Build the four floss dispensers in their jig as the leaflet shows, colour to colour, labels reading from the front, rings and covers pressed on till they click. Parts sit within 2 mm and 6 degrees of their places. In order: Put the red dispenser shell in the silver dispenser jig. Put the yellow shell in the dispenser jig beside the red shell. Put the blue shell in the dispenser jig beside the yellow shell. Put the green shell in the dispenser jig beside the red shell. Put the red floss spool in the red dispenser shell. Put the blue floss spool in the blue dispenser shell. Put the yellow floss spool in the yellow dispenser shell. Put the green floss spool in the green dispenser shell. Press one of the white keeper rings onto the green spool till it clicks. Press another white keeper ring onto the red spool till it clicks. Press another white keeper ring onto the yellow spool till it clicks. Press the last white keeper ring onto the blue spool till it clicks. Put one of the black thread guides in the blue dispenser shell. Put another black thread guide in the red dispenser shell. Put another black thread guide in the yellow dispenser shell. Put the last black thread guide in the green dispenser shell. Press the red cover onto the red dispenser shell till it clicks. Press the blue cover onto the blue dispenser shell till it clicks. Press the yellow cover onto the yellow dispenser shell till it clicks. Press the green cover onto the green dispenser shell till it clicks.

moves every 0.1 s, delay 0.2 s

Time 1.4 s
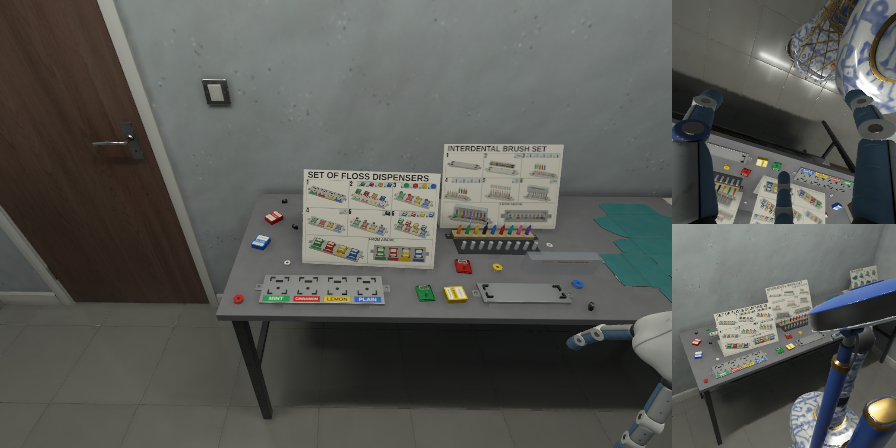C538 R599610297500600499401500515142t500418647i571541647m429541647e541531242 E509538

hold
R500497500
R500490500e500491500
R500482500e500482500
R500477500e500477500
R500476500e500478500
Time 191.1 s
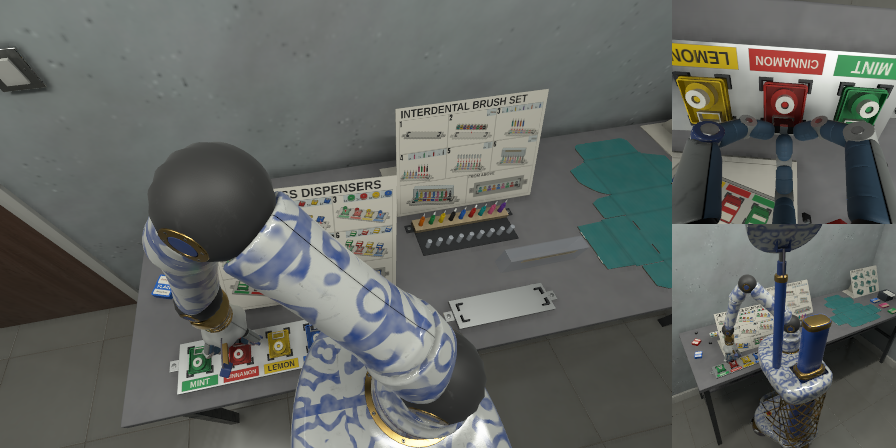C556 R446687296500600500403500526012t500480633i516511633m498501631e476549289 E490557

R500502500
hold
Ri498495499m500501500
R500500500
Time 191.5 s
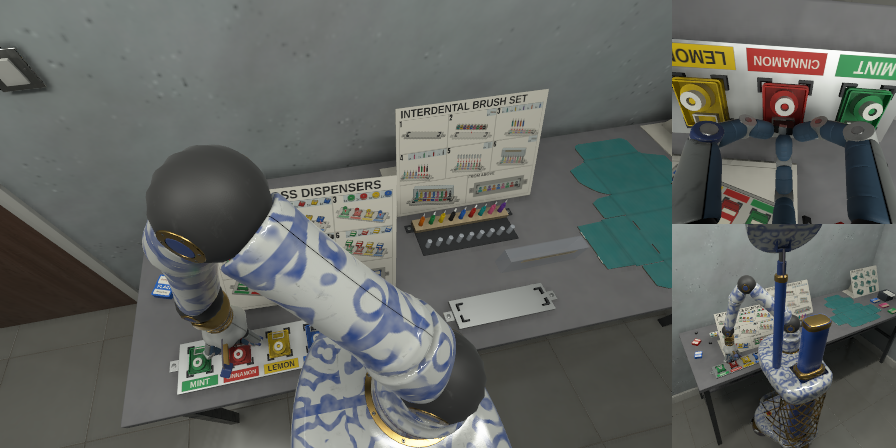C556 R446689296500600500403500526012t500479633i516510632m498501631e475550289 E490557

R500497500
R500494501t500505497m501499499
R498493507
R496493512
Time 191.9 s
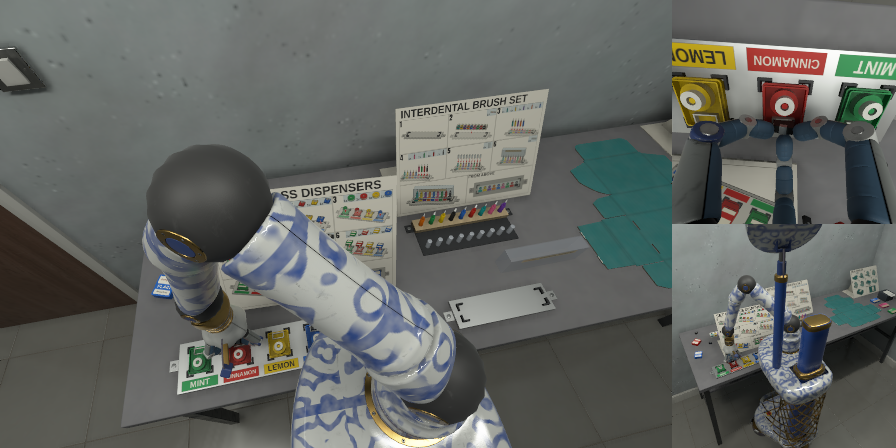C556 R446688296500600500403500526012t500479633i517510633m498502631e476550289 E490557

R497495510
hold
hold
hold
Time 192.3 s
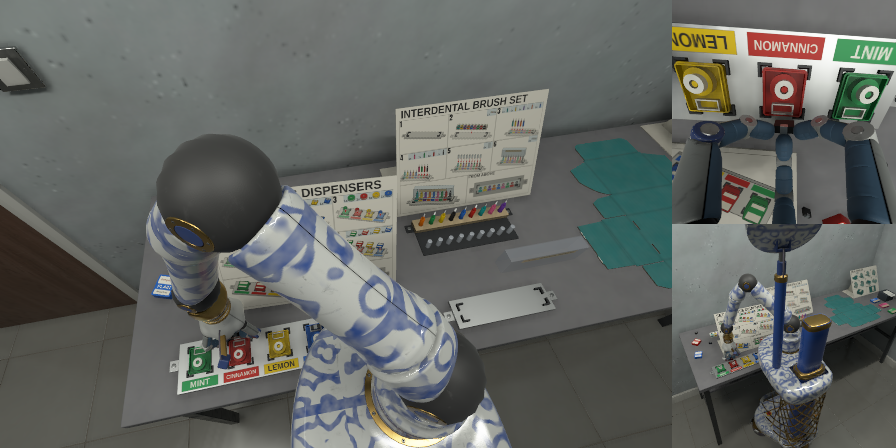C556 R445686300500600500403500526012t500480633i517510633m499501630e478549291 E490557

R501501497500501500500
R503503493500502500500
R503503492500502500500
R503503493500502500500
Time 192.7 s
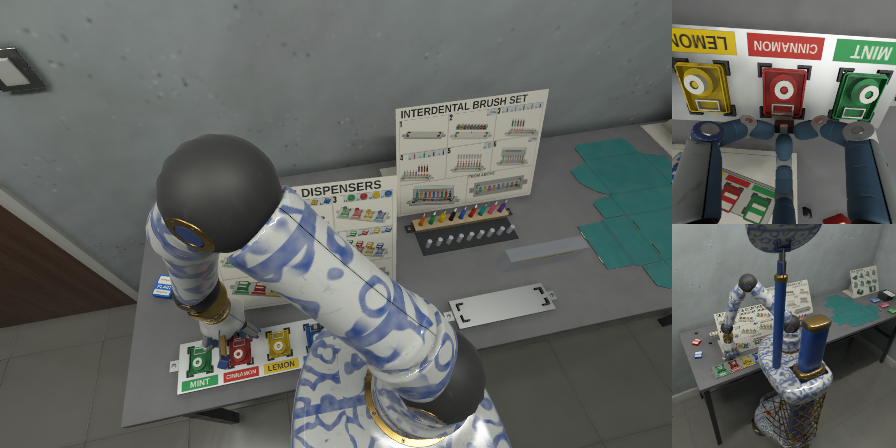C556 R445686299500600500404500527012t500480633i517510633m499501630e478549290 E490557

R503503495
R501504498
R500505500
R500506500
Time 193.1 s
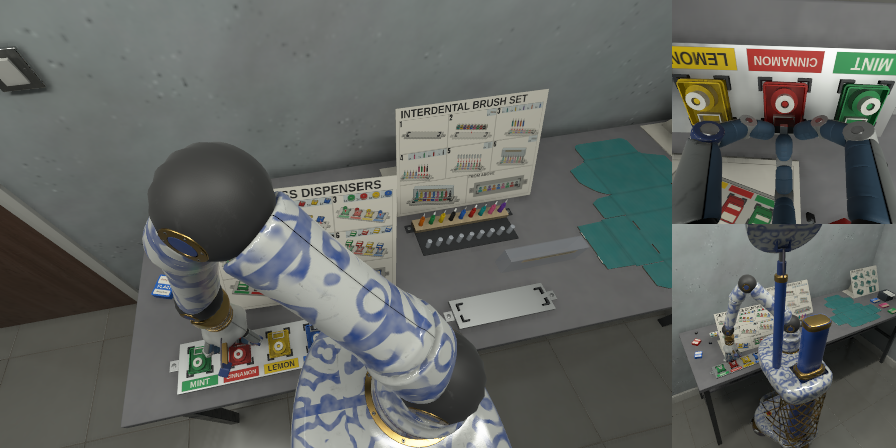C556 R446687297500600500404500529012t500480633i517510633m499501630e476549289 E490557

hold
hold
hold
Rt500502499i498497498
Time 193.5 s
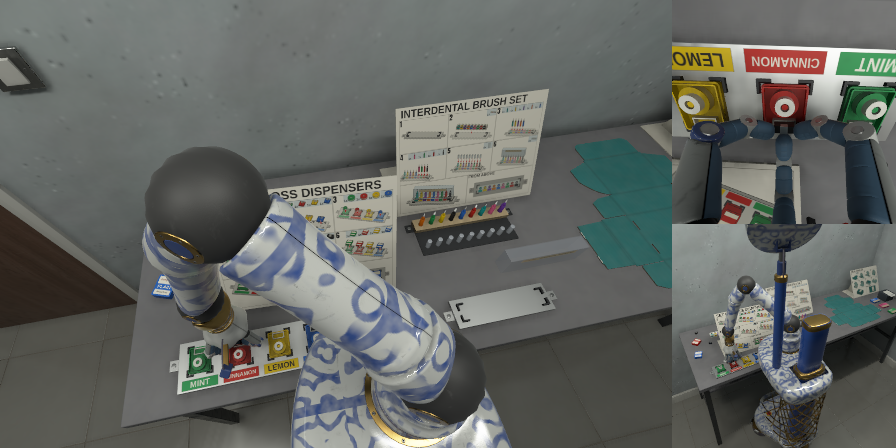C556 R446689297500600500404500529012t500480633i517510633m499501630e475551289 E490557

Rt500499500i499500500
Ri501501500m499501500
Rt500498500i502501500m498501500
Rt500497500i503501500m497502500
Rt500494500i506503500m488507502
Rm482510503
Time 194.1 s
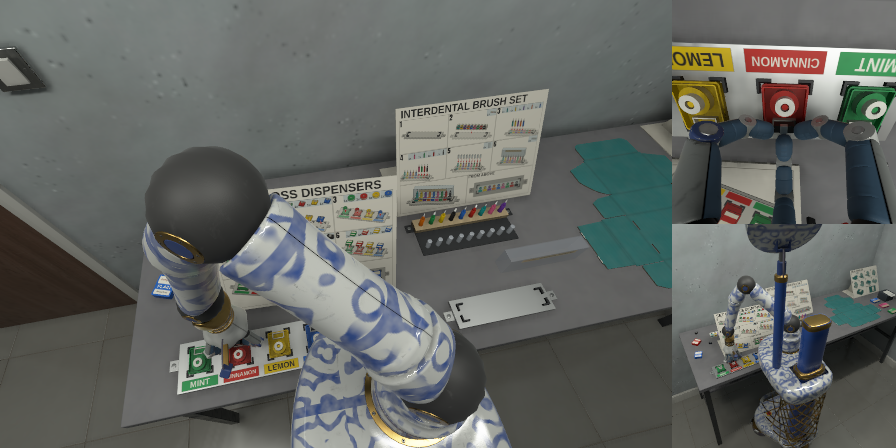C556 R446689297500600500404500529014t500479633i518511633m498501630e475551289 E490557

Rt500499499i503501499
Rt500501500i499499499
Rt500502500
Rm498501500
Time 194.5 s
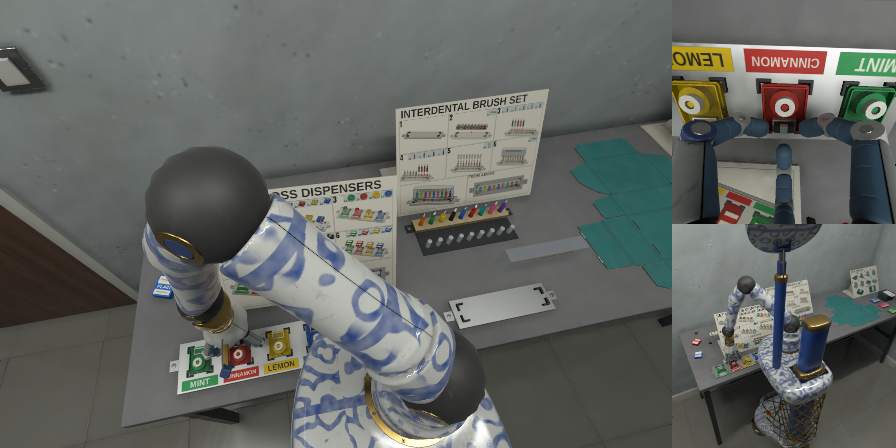C556 R446689297500600500404500529032t500474633i523513633m483510632e475551289 E490557

hold
R500496500
R500490500
R502482495
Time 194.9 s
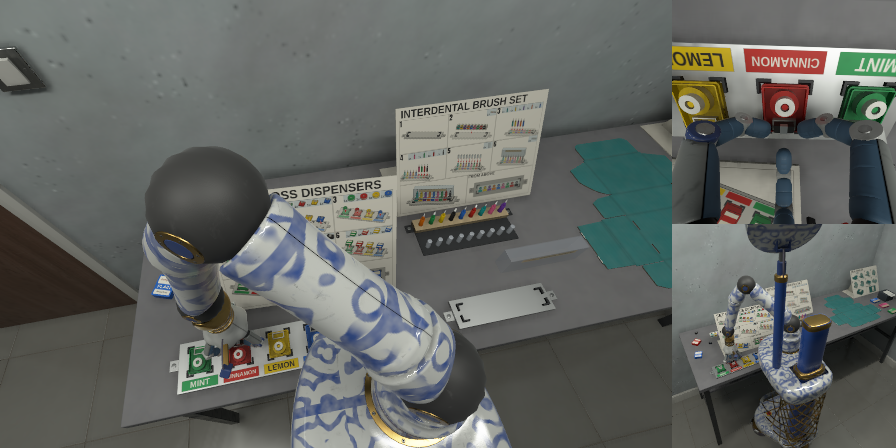C556 R446689297500600500404500529033t500475633i521512632m479512633e475551289 E490557

R503475487
R503476484
R503484486
R502492492
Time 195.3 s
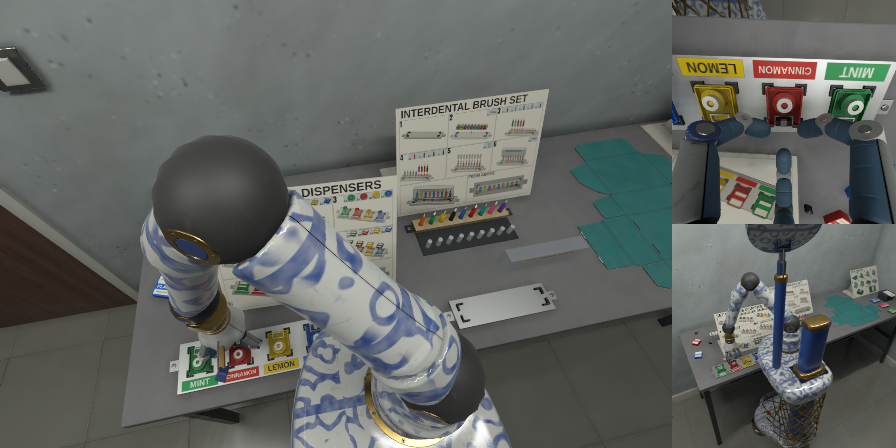C556 R447681293500600500404500529033t500475633i521512632m479512633e480545286 E490557

hold
hold
R500500500
hold
R500498502500501500500t500494500i505503500m495503500
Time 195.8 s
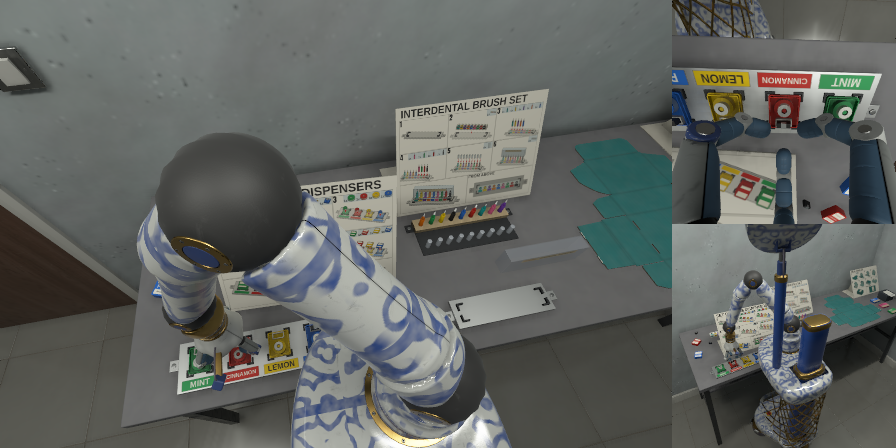C556 R448678290500600500404500529033t500475633i521512632m479512633e483542283 E490557

R501494506t500490503i510506504m490506504
R502487512500502500500t500488508i514508511m486508511
R503481519500504500500t500488511i512507512m489507511
R503478524500504500500t500492509m493504508e517490503
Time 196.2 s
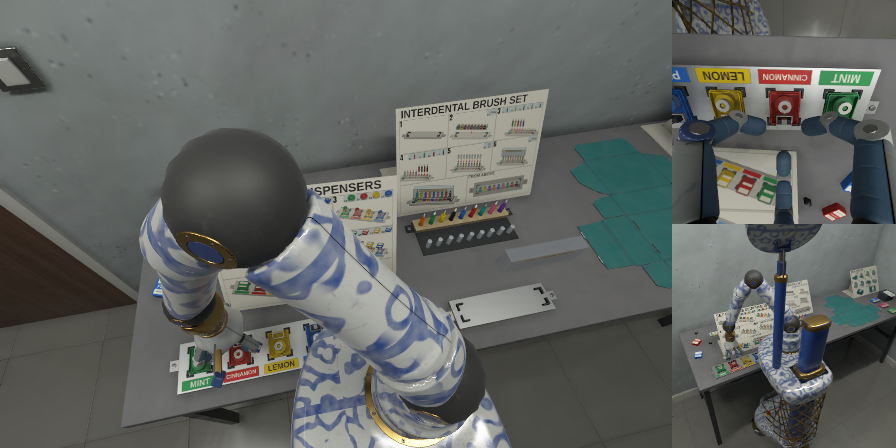C556 R448676292500600500405500530047t500468635i527516635m473516635e484541283 E490557

R504479525500504500500
R503484521500504500500
R502489515500503500500
R501495508t500498500
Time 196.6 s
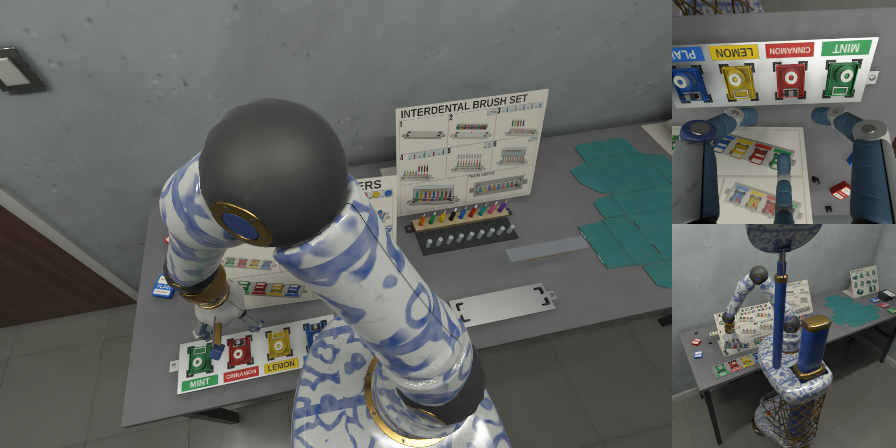C556 R449667302500600500407500536069t500459646i537522645m463521645e491537285 E490557

R501498503
Rt500499500
hold
hold
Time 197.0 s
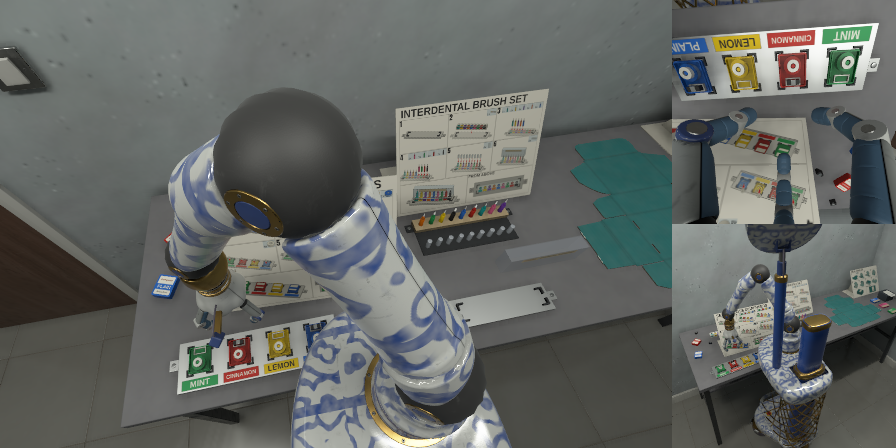C556 R449665305500600500407500537070t500457646i537522645m463521645e493536286 E490557

B500502500
B501508500
B501516500
B502524500
B503531500
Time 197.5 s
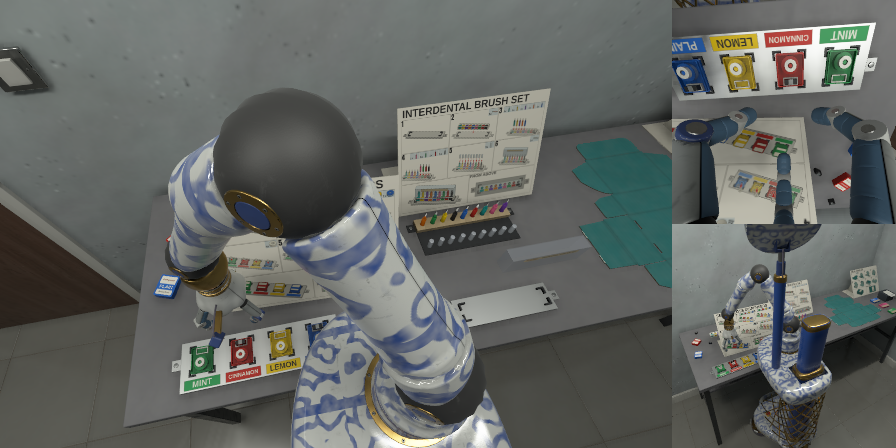C556 R449665305499600500407499537070t500457645i537522645m463521645e494536286 E490557

B503537500
B503542500
B503545500
B504546500
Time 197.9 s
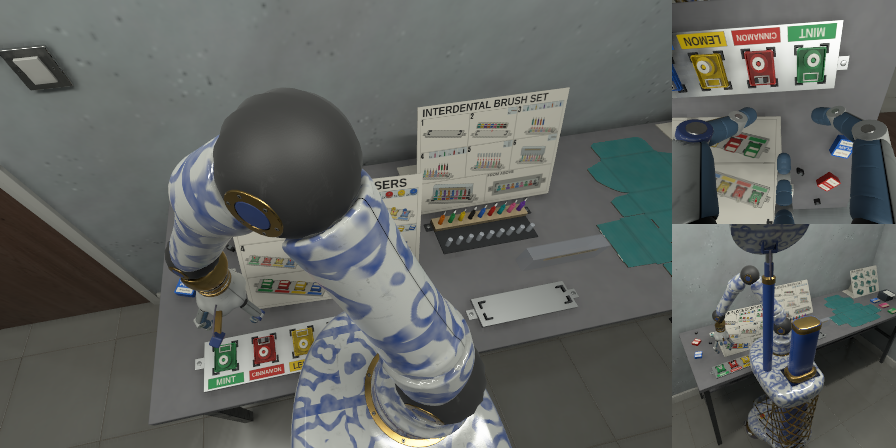C556 R449665305500600500407500537070t500457645i537522645m463521645e495536286 E490557

B504546500
B503545500
B503542500
B503536501
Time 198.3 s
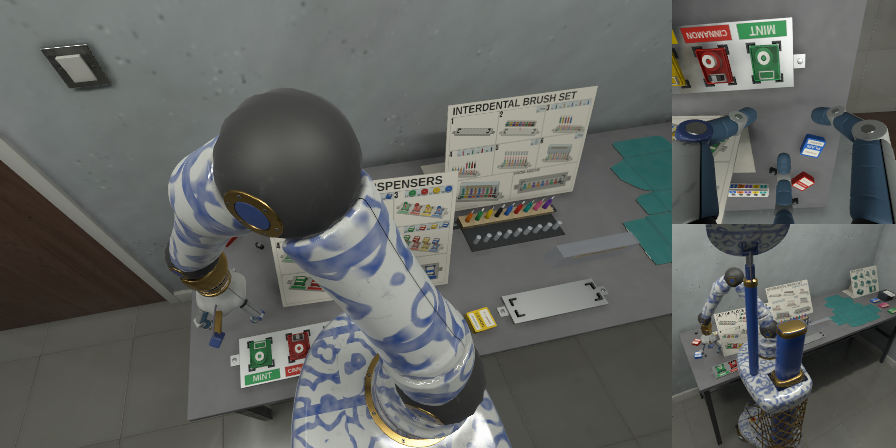C556 R449665305500600500407500537070t500457645i537522645m463521645e496536286 E490557

B502530500
B502522500
B501514500
B500506500
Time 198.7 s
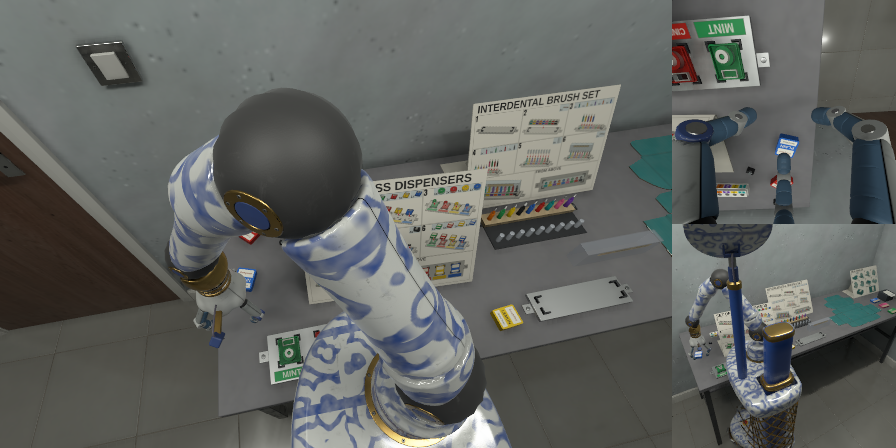C556 R449665305500600500407500537070t500457645i537522645m463521645e495536286 E490557

hold
hold
R500500500
hold
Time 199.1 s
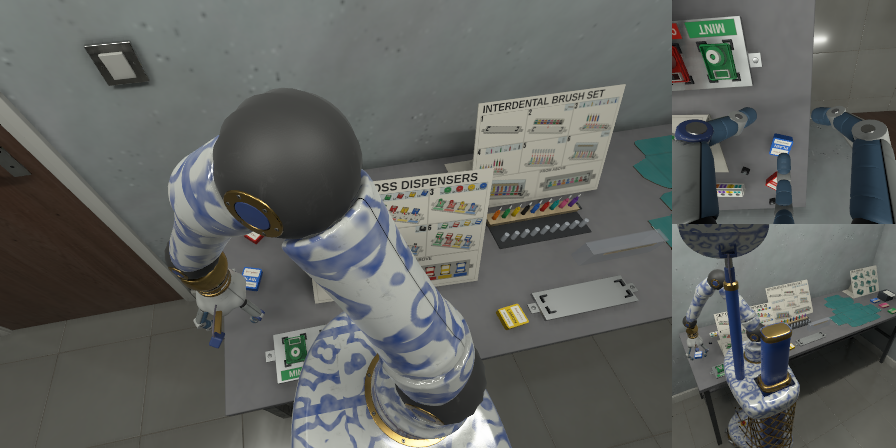C556 R449665305500600500407500537070t500457645i537522645m463521645e493536286 E490557

hold
hold
R500500508
R500500517
R500500530500501500500
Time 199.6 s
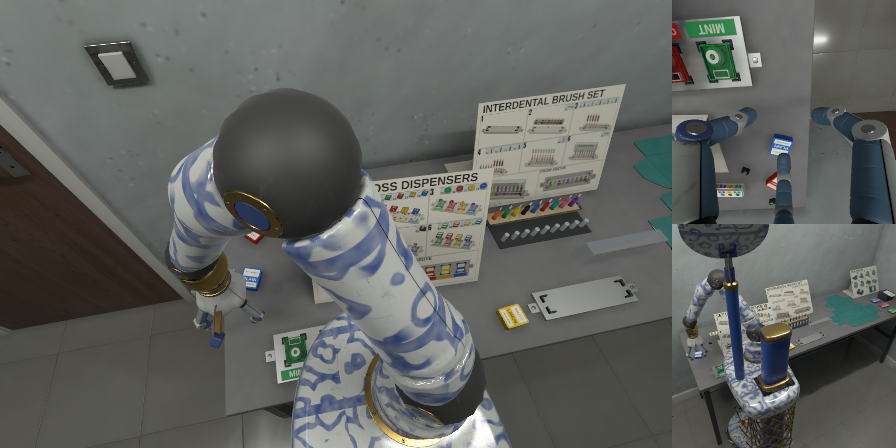C556 R449665305500600500407500537070t500457645i537522645m463521645e493536286 E490557

R499500543500502500500
R499501556
R499503564500502500500
R500506568501502500500
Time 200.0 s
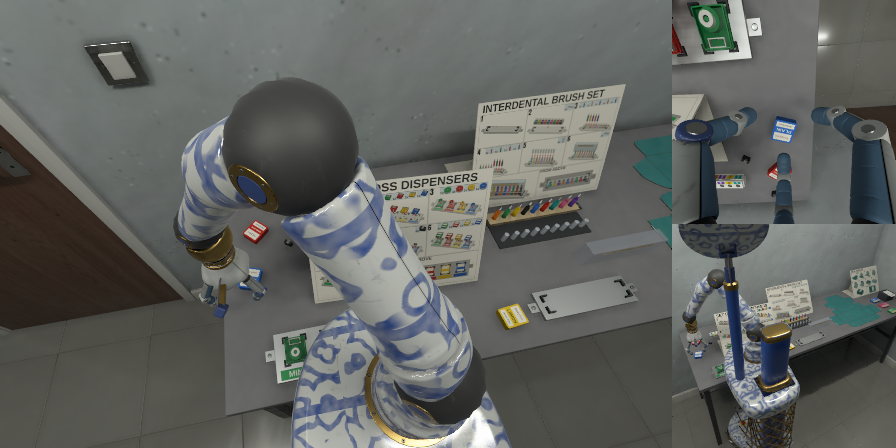C556 R449665320500600500408500539070t500457645i537522645m463521645e493538292 E490557

R500510569501502500500
R499514568501502500500
R499518567501502500500
R499521566501502500500
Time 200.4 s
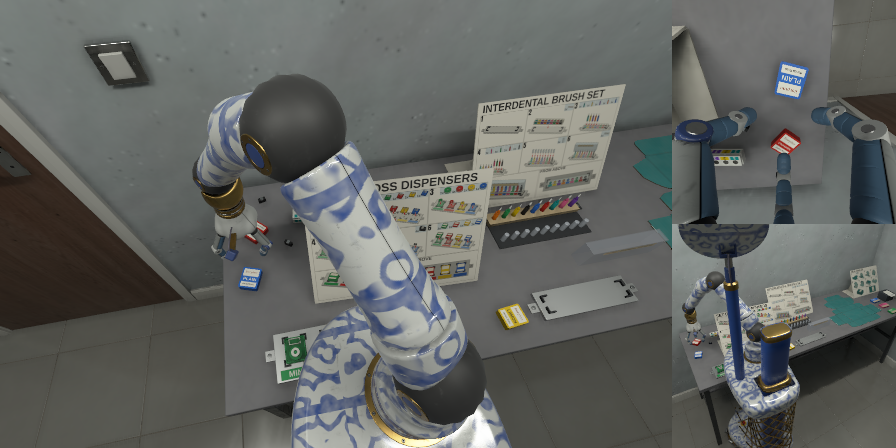C556 R449669349500600499409501541070t500457645i537522645m463521645e491547308 E490557

R499522563501502501500
R499521553501502501500
R499517542
R499511528
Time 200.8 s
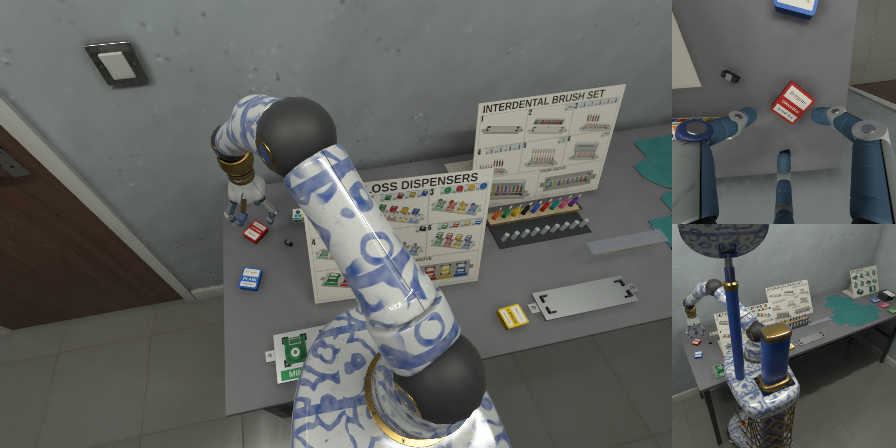C556 R448678376501600499410501544070t500457645i537522645m463521645e489564324 E490557

R499507516
R499504507
hold
hold
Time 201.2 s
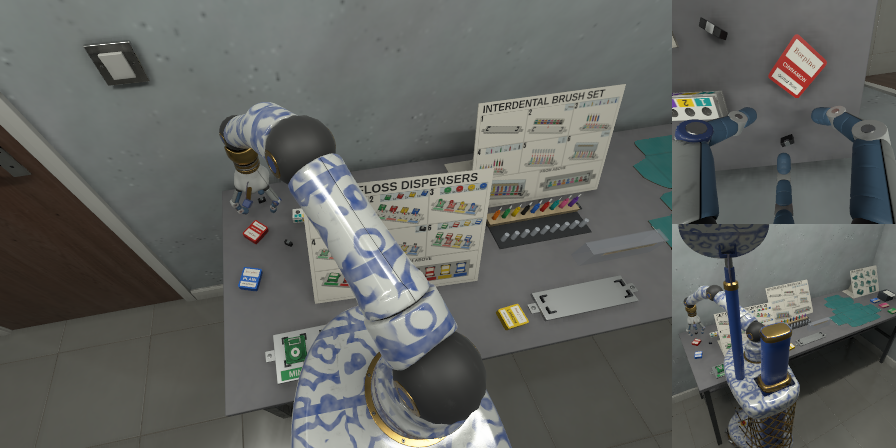C556 R448682387500600499411501545070t500457645i537522645m463521645e489577331 E490557

R500499500501501500500
hold
hold
R497501502494499500500
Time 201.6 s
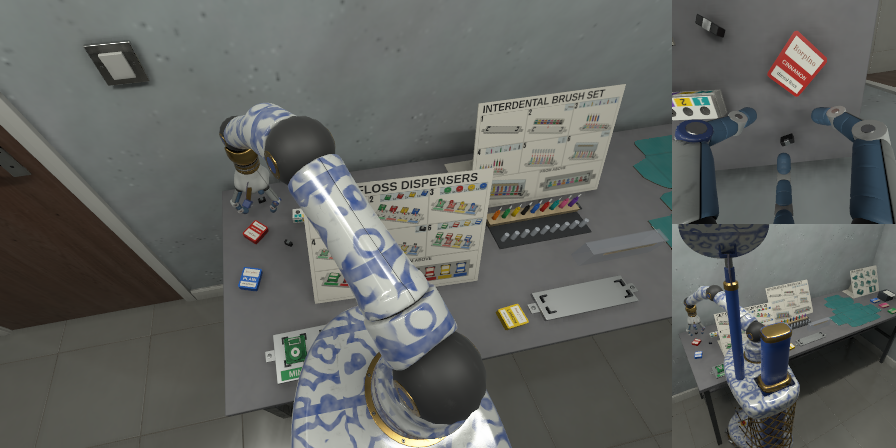C556 R448682388500600500411500545070t500457645i537522645m463521645e489577331 E490557

R496502504489499500500
R497507503492500500500
R499511500497500500500
R500510499
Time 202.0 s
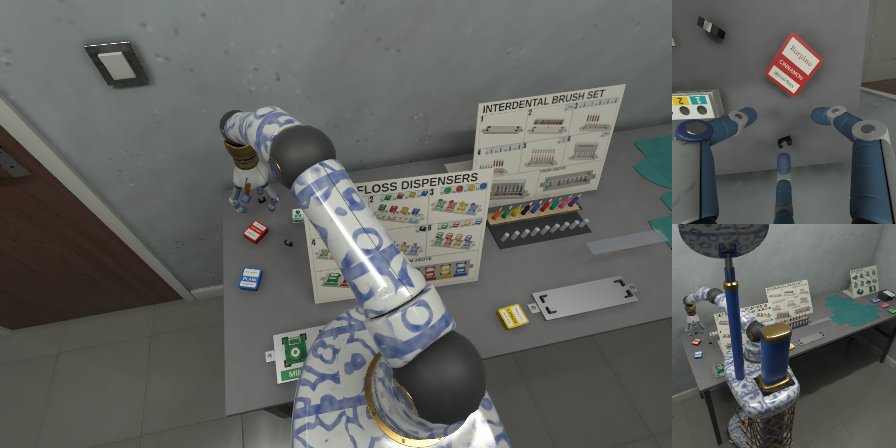C556 R447683388500600491411505545070t500457645i537522645m463521645e489583334 E490557

R500507501
R500504501
R500503500
hold
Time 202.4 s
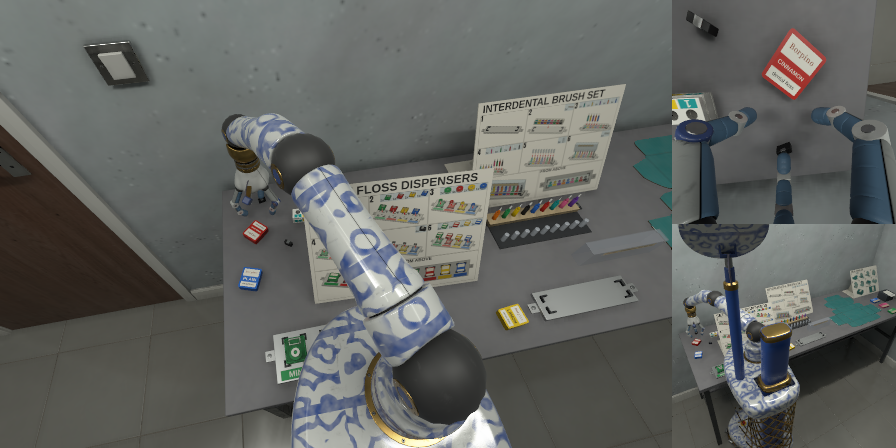C556 R446687388501599489411505545070t500457645i537522645m463521645e488588335 E490557

hold
R499501497
R498501495m499501500
R496501492
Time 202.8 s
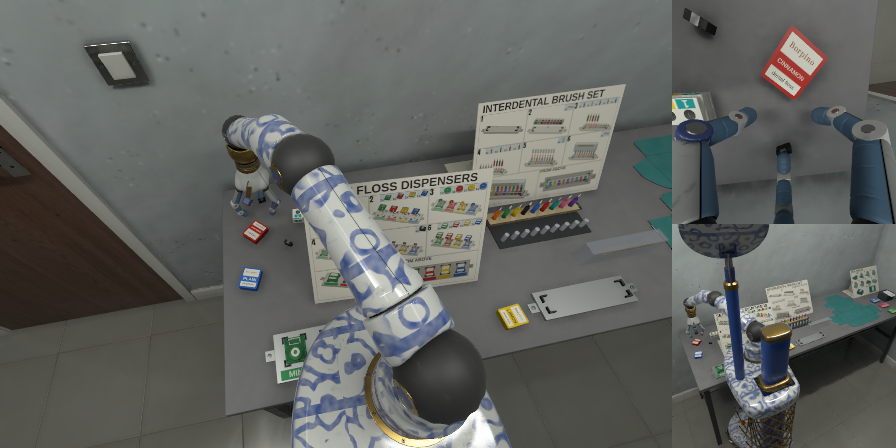C556 R446687388500599490411505545070t500457645i537522645m463521645e488588335 E490557

R495501490m499501501
R495500491m500501501
R497500493
R498501497
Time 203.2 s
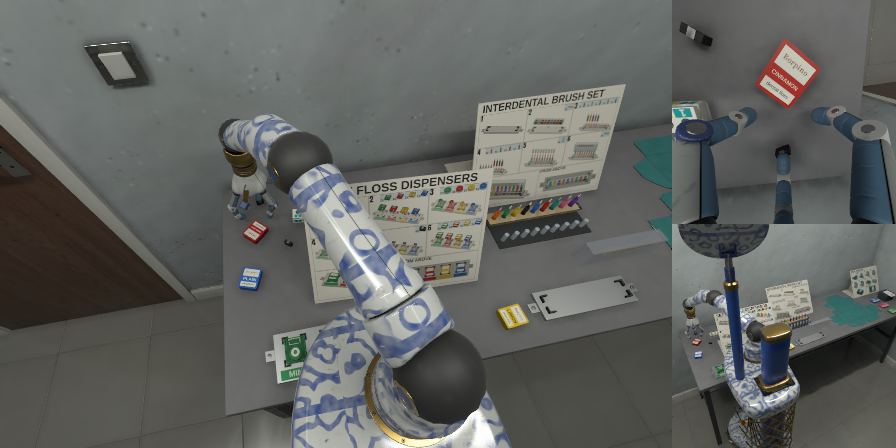C556 R445687385500600490411505545070t500457645i537522645m462521645e488586334 E490557

R499499499
R500494500
R500487500
R501483499503500500500
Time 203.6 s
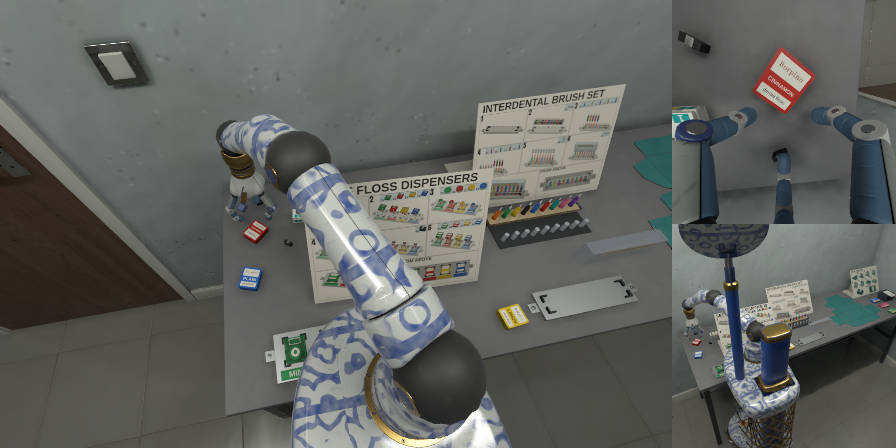C556 R444687384500599490411505545070t500457645i537522645m463522646e487585334 E490557

R501483499506500500500
R500490499507500500500
R500498499506500500500
R500501499504500500500
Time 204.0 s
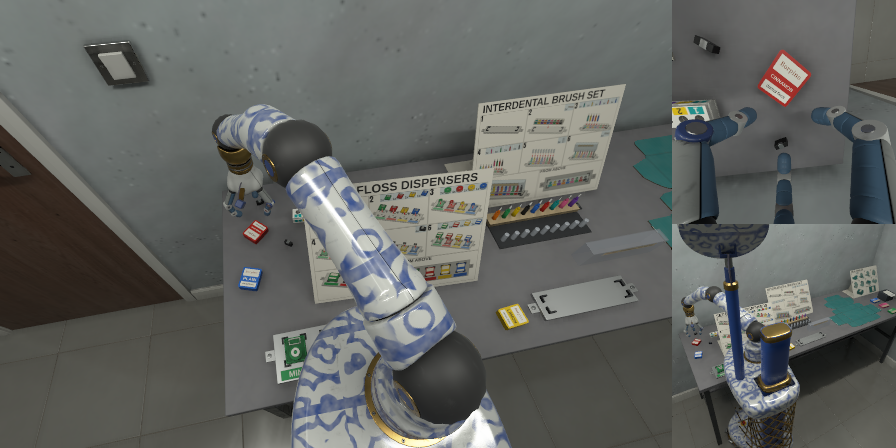C556 R444681384500600495411502545070t500457645i537522645m463522646e488579331 E490557

hold
R500499500
hold
R500500501500499500500t500503497i497498497m502498497
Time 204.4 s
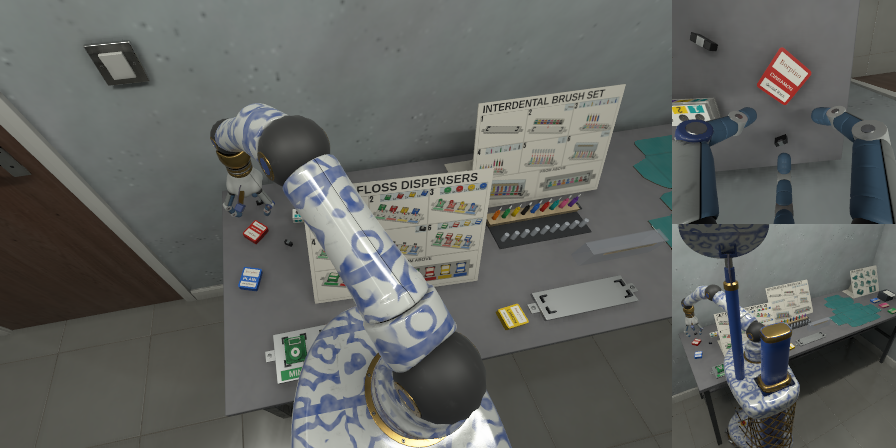C556 R444681384500600500411500545070t500457645i537522645m463522646e487575329 E490557

R500500504500496500500t500507492i492496490m507496490
R499501508500492500500t500511488i490494488m510494487
R498503514500485500500t500512490i491495491m509495490
R497506519500479500500t500508495i492495496m509495496
R497508521500477500500i498498499m503498499
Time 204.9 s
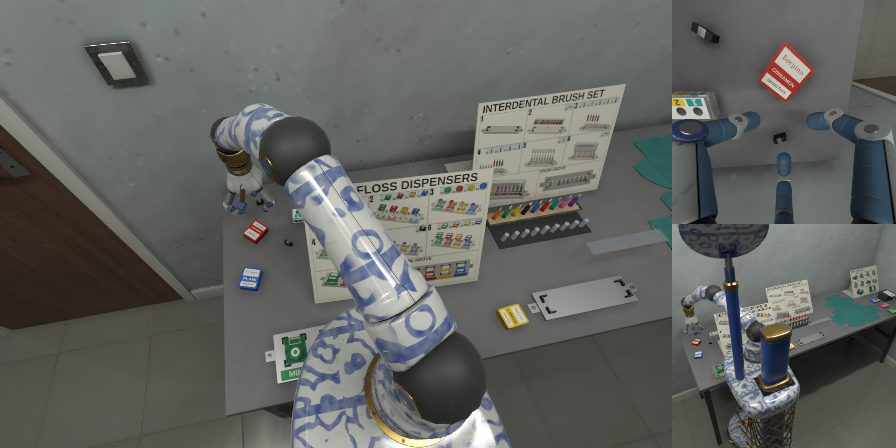C556 R444681386500600500408500539054t500465638i529517637m470517637e487577330 E490557

R498509519500480500500t500502500i496498500m504498500
R498507514500485500500t500501501i499499500m501499500
R499504509501491500500t500495502i495497498m505497498
R499502504501496501500t500502500i499499500m501499500
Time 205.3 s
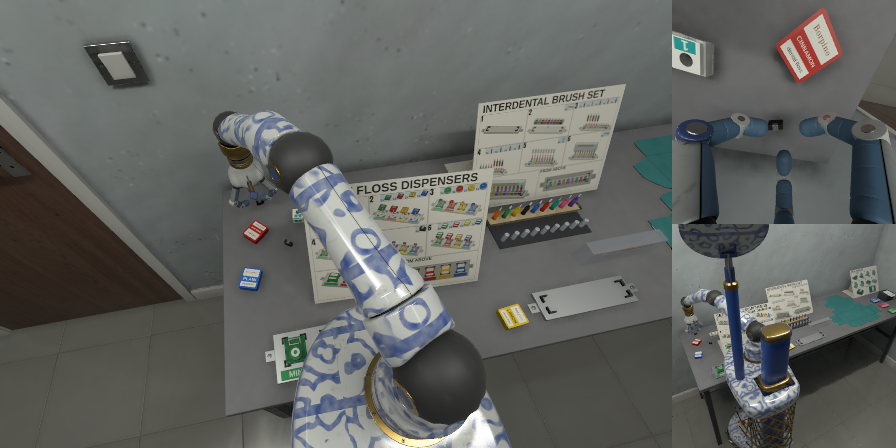C556 R443684394500600499400500509038t500473633i523513633m477514633e488588335 E490557

Rt500503499
Rt500505498
R500500500500500500500
hold
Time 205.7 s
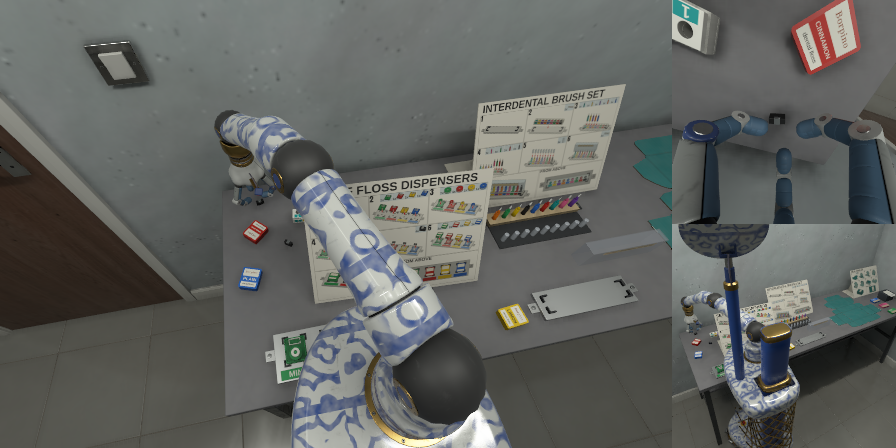C556 R442685396500600500400500500034t500473634i521512633m479512633e488592336 E490557

hold
R501502502
R502505505
R503507506
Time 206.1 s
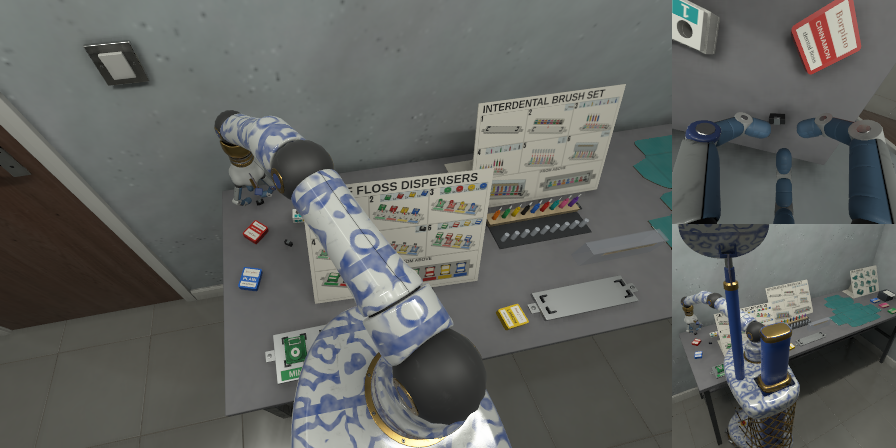C556 R442685396500600500400500500033t500476632i521512633m479512633e488592336 E490557

R503508506
R502510504
R500512502
R500510500
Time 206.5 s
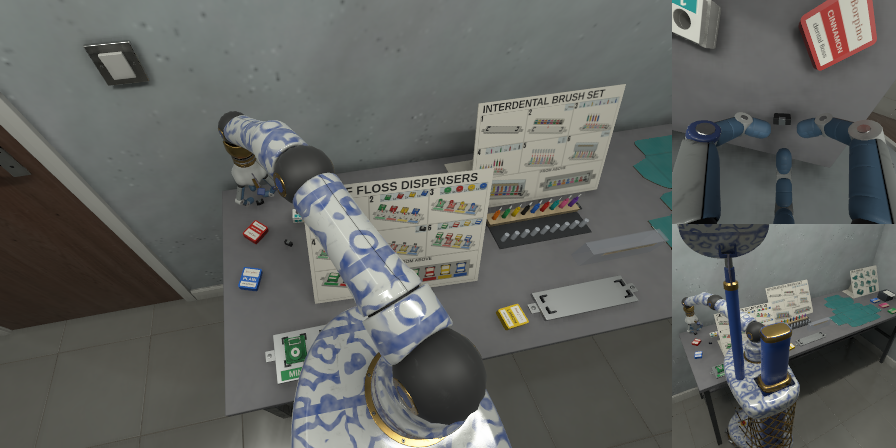C556 R443688398500600500400500500033t500476632i521512633m479512633e488596337 E490557

R500506500
R500503500
R500501500500501500500
hold
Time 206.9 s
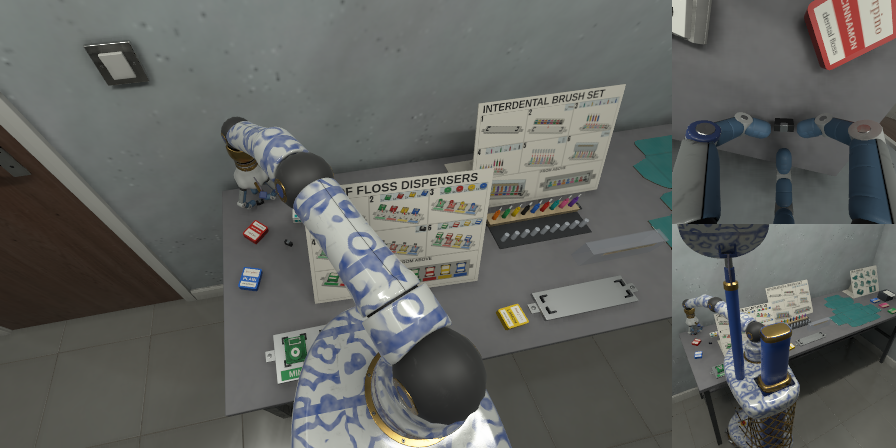C556 R444692399500600500400500500033t500476632i521512633m479512633e488600337 E490557

hold
Rt500502500i497499500m503499500
Rt500504500i495498500m505497500
Rt500504500
Rt500504500i495497500m505497500
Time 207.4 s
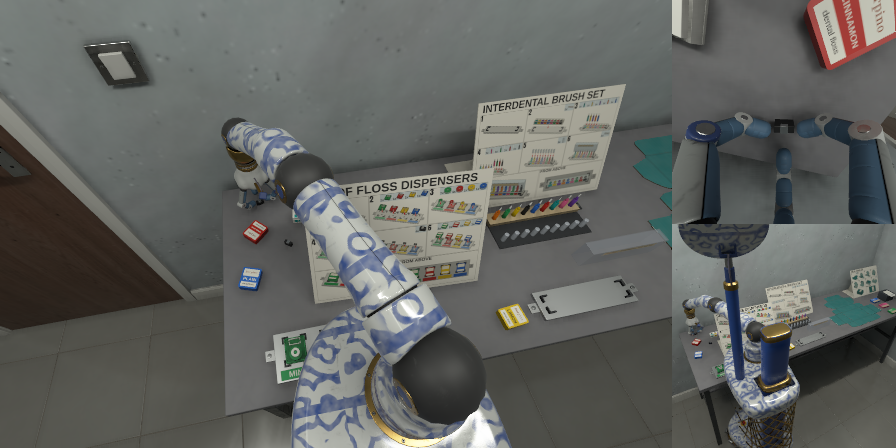C556 R444693399500600500400500501032t500476632i521512633m479512633e488600337 E490557

Rt500503500i495497500m505497500
Rt500498500i500499499m505497500
Rm505497500
Rm505497500
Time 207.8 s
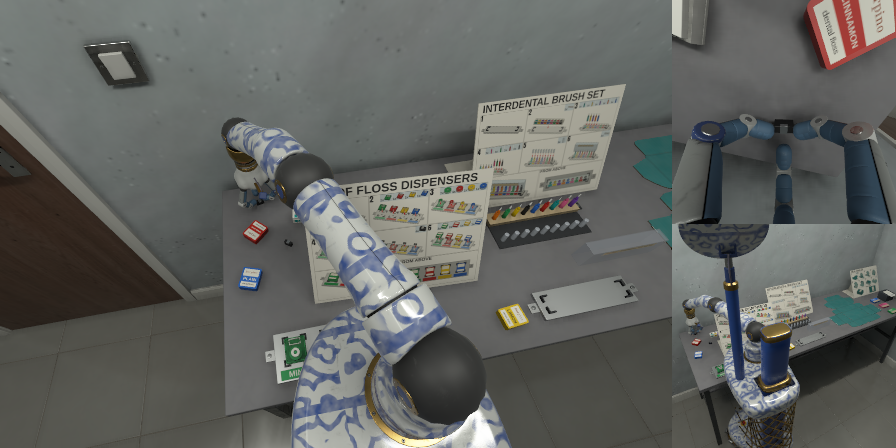C556 R443693399500600500400500501022t500479633i516511634m485508633e488600337 E490557

Rm505497500
Rm505497499
Rm505497499
Rt500503499i498499499m502499498
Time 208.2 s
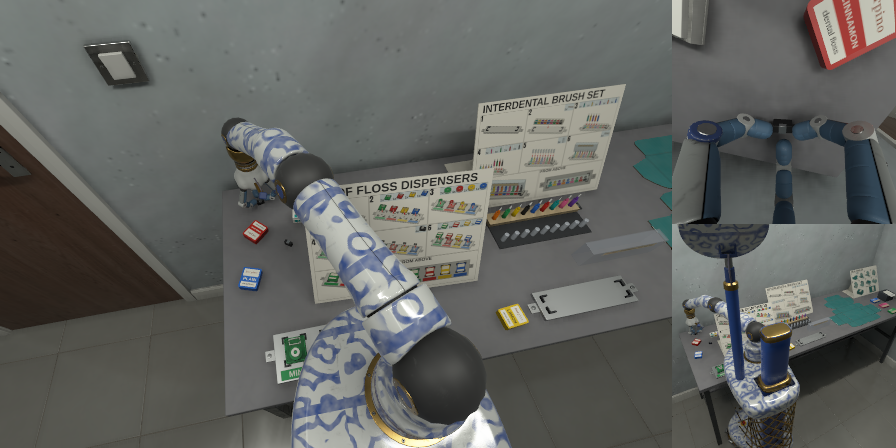C556 R443693399500600500400500501019t500477633i517509632m491505633e488600337 E490557

Rt500505498i496498498m503499497
Rt500503500i499500500m502499500
Rt500503499i498498499m502499500
Ri497496498m502499499
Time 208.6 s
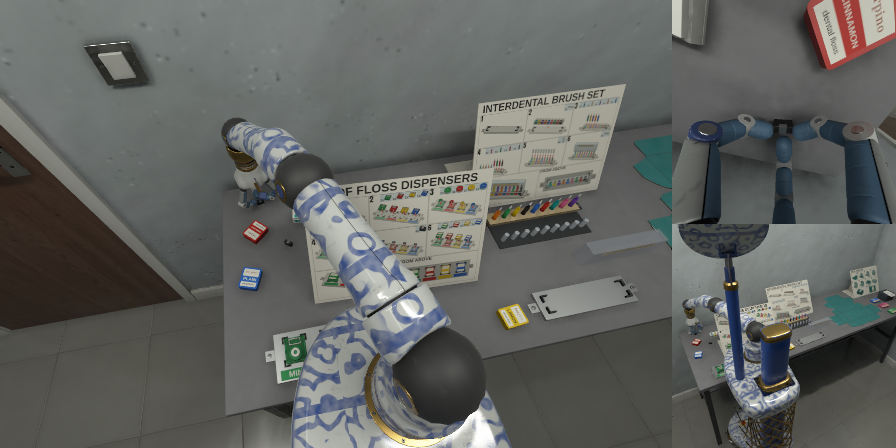C556 R443693399500600500400500501015t500479632i516510632m495503631e488600337 E490557

R500499500t500504498m503498498
R500493500i496495498
R500485499
R503475499i497496498m501499500
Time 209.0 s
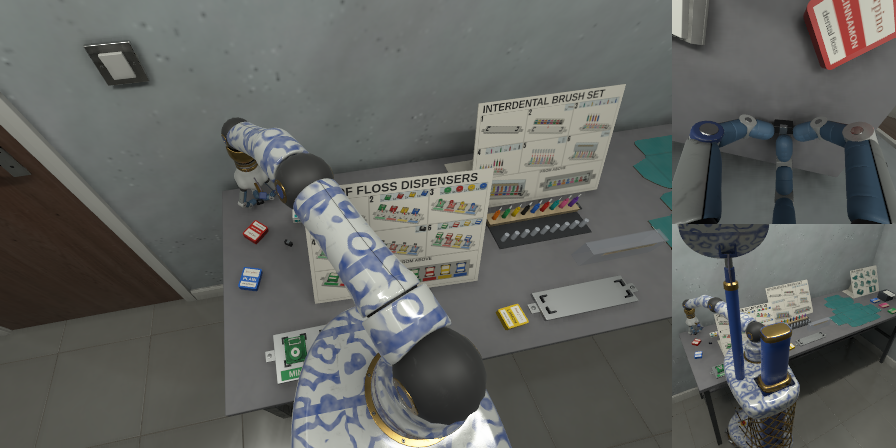C556 R443693399500600500400500501012t500479633i516511632m498502630e488600337 E490557

R509466498500501500500
R524462495500504500500m500500501
R537464491500507500500
R539471491500507500500i497495497m501500499
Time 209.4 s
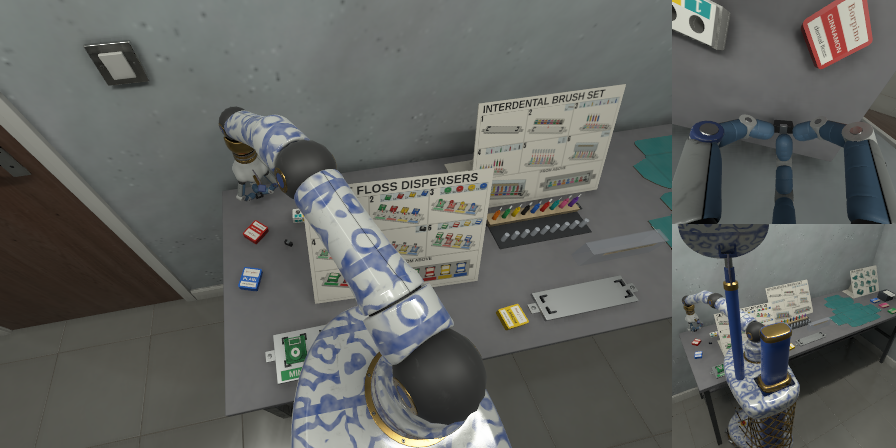C556 R445683398500600500400500502012t500479633i516511633m498501631e490590337 E490557

R534480492499506499500
R524488495499505499500
R515493497
R507497498
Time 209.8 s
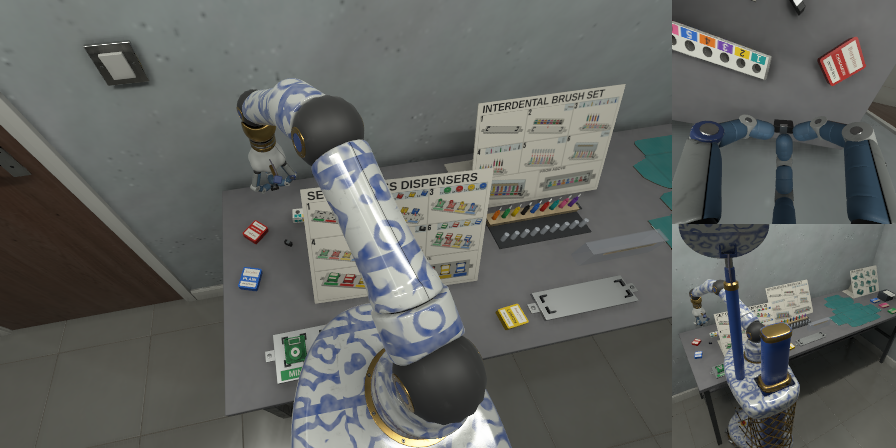C556 R460670395499600501401499511012t500479633i516511633m498501631e499570334 E490557

hold
R500500500
hold
hold
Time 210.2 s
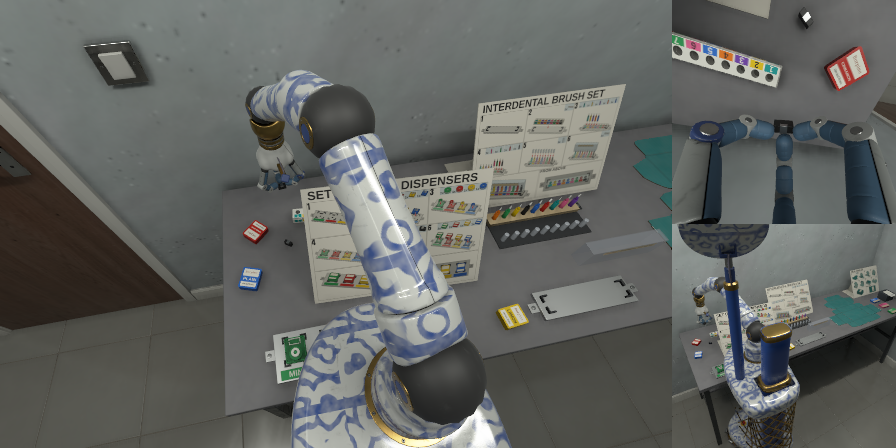C556 R464669394500600501401500513012t500479633i516511633m498501631e501567333 E490557

B496503500
B490508500
B484514500
B478518500
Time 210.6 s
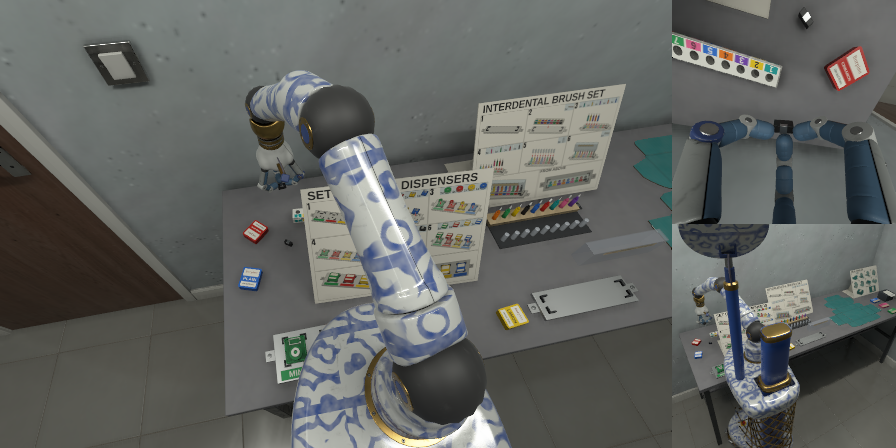C556 R463669394500600500401500513012t500479633i516511633m498501631e501567332 E490557

Ri497494497m501501500 B472522499
B469525499
B466527499
Rt500504498m500498499 B465528499
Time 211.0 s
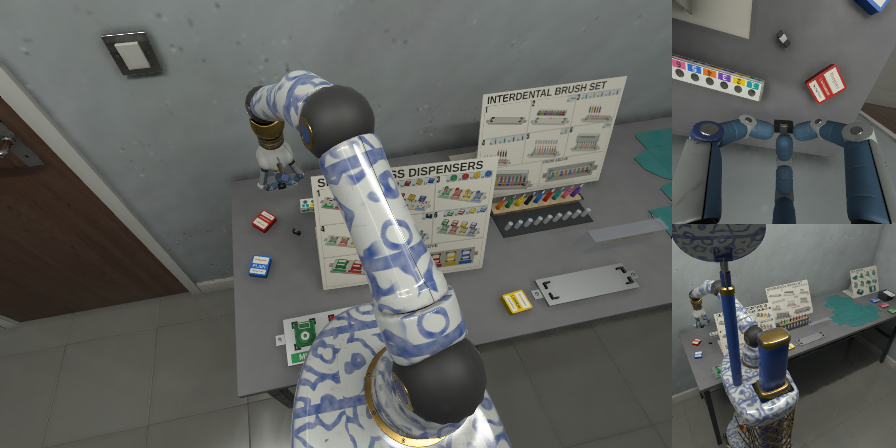C556 R463669394500600500401500513012t500479633i516510633m498502631e501567333 E490557

B466528499
B469525500
Rm501500500 B472522500
B477519499
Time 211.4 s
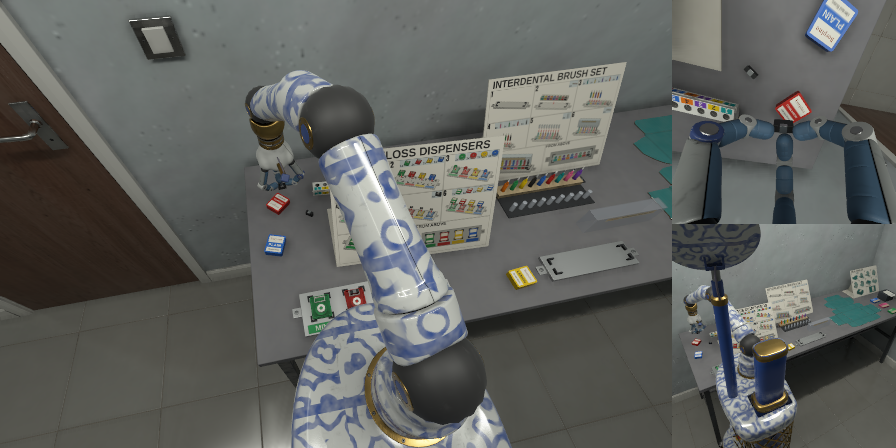C556 R464669394500600500401500513012t500479633i516510633m498501631e501567333 E490557

B483514499
B490508500
hold
hold
